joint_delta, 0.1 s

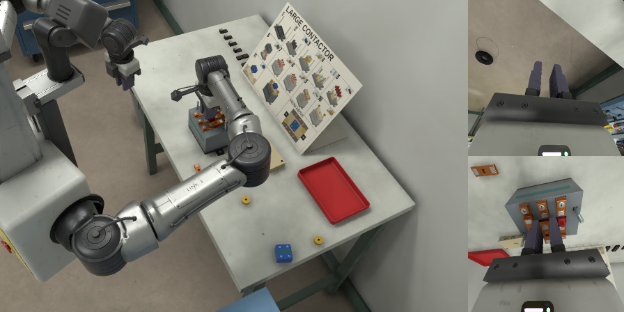R joints 95 16 -96 83 95 -86 -95, 567 -22 126, 0 0 -100, 31 95 0, 15. L joints 114 48 -109 122 103 -81 72, 431 198 175, 0 0 -100, 2 -100 0, 18. Torso joints 231. Base. Camera -124 -655 1188, 48 35 -81, 69 -72 9

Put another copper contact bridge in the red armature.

R498501499502498502502492 B500500500
